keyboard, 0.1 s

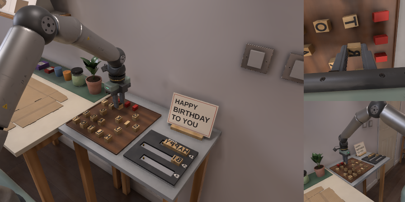R -136 594 863, 0 100 0, 64 0 77, 25. Base. Camera 645, 1 56 83, 100 -2 0

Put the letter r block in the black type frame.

> d10 r6 s14 x25
